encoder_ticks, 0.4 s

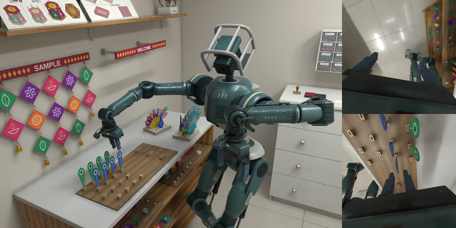R joints 95 25 -110 52 -76 92 -5, 574 -255 934, -19 -11 -97, 51 -86 0, 24. L joints -7 109 17 111 111 -91 25, 362 408 1081, 0 0 -100, 0 -100 0, 110. Torso joints 397. Base. Camera 943 1023 1632, -45 -81 -37, -87 50 -3
3129,2327,795,2641,1181,3092,1986,24,1964,3289,2240,3312,3309,1010,2337,110,397,0,0,2048

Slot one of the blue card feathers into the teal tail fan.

3132,2353,793,2700,1177,3079,2018,24,1964,3289,2240,3312,3309,1010,2337,110,397,0,0,2048
